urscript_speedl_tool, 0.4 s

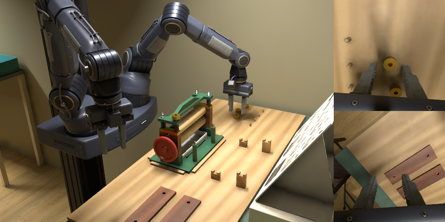R -162 474 820, 0 100 0, 89 0 46, 41. L 266 637 1370, 0 100 0, -84 0 54, 43. Base. Camera 691, -2 42 91, 100 5 0

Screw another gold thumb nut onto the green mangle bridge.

speedl(in_tool([0.000, 0.000, 0.000, 0.00, 0.00, 0.00]), a=5) # right
rq_move(161) # right
speedl(in_tool([0.002, 0.003, 0.025, 0.00, 0.00, 0.00]), a=5) # left
rq_move(156) # left
set_base([0.000, 0.000, 0.000])
